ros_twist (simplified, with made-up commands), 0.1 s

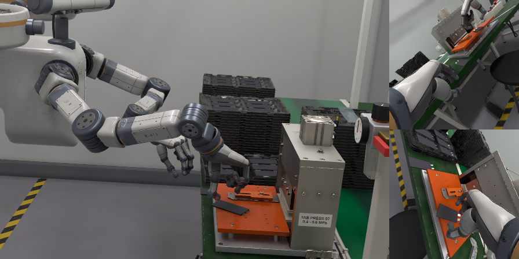R 525 -457 81, 13 -13 -98, 74 67 1, 33, tips 15 14 112, 15 80 113, 6 44 73, -10 40 65, -22 39 59. L 409 -151 19, 40 -24 -88, -75 47 -47, 22, tips 15 -29 124, 23 -65 125, 6 -65 125, -10 -40 66, -21 -39 59. Camera 416 -1742 620, 2 96 -29, 100 0 6

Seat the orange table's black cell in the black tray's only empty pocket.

right_twist: {linear: {x: -0.004, y: 0.005, z: -0.005}, angular: {x: -0.07, y: 0.04, z: 0.56}}
right_gripper: {position: 0.032}
right_thumb: {thumb_x: 0.000, thumb_y: 0.000, thumb_z: 0.000}
right_index: {index_x: 0.000, index_y: 0.000, index_z: 0.000}
right_middle: {middle_x: 0.000, middle_y: 0.000, middle_z: -0.011}
right_ring: {ring_x: 0.000, ring_y: 0.005, ring_z: -0.018}
right_little: {little_x: 0.000, little_y: 0.000, little_z: 0.000}
left_twist: {linear: {x: 0.000, y: 0.000, z: 0.000}, angular: {x: 0.00, y: 0.00, z: 0.00}}
left_gripper: {position: 0.022}
left_thumb: {thumb_x: 0.000, thumb_y: 0.000, thumb_z: 0.000}
left_index: {index_x: 0.000, index_y: 0.000, index_z: 0.000}
left_middle: {middle_x: 0.000, middle_y: 0.000, middle_z: 0.000}
left_ring: {ring_x: 0.000, ring_y: 0.000, ring_z: 0.000}
left_little: {little_x: 0.000, little_y: 0.000, little_z: 0.000}
